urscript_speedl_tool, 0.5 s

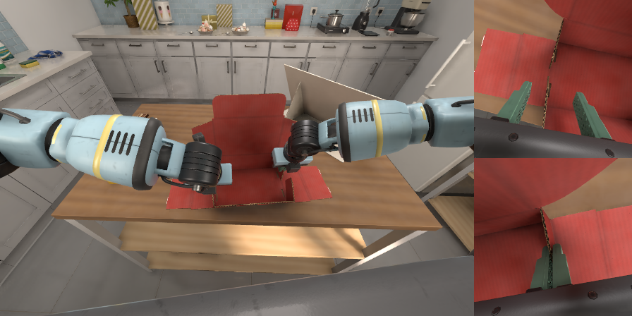R 162 473 407, -4 94 35, 100 0 9, 2. L -71 419 311, -3 87 49, 100 0 5, 60. Base. Head -7 46. Camera 534, 0 72 69, 100 0 0

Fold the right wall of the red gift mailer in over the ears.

speedl(in_tool([0.000, 0.000, 0.000, 0.00, 0.00, 0.00]), a=5) # right
rq_move(243) # right
speedl(in_tool([-0.030, -0.010, 0.151, -0.01, 0.02, -0.01]), a=5) # left
rq_move(116) # left
set_base([0.000, 0.000, 0.000])
set_head([0.00, 0.00])
